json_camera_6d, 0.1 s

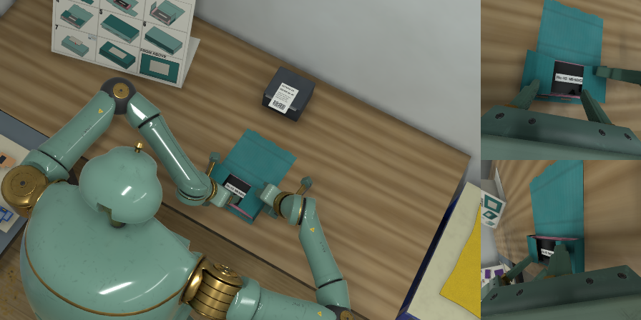R 55 93 1856, -47 -17 86, 69 54 49, 0. L -48 84 1846, 33 8 94, 79 52 -32, 80. Base. Camera 1748, 6 -43 -90
{"right": {"position": [0.055, 0.093, 1.856], "rotation": [0.552, -0.822, 0.139, 0.686, 0.542, 0.486], "gripper": 0.000}, "left": {"position": [-0.048, 0.084, 1.846], "rotation": [0.509, -0.853, -0.111, 0.795, 0.516, -0.320], "gripper": 0.080}, "base": [0.000, 0.000, 0.000]}

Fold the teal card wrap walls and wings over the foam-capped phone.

{"right": {"position": [0.054, 0.095, 1.858], "rotation": [0.550, -0.823, 0.143, 0.689, 0.544, 0.479], "gripper": 0.000}, "left": {"position": [-0.033, 0.097, 1.842], "rotation": [0.509, -0.855, -0.105, 0.806, 0.516, -0.291], "gripper": 0.109}, "base": [0.000, 0.000, 0.000]}
